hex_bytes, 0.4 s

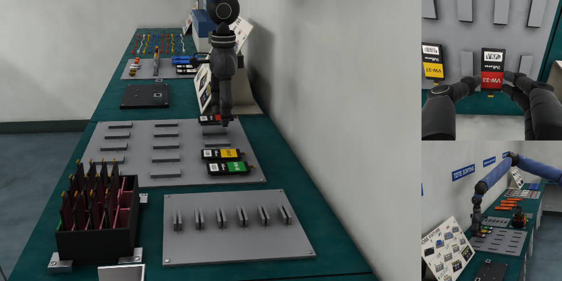R 33 357 1024, 1 100 3, -9 -2 100, 41, tips 0 -33 176, 15 31 178, -15 31 178. Camera 416, 0 39 92, 100 0 0

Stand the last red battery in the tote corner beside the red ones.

73335A7A48008007FFD2F800800800800800800800800800
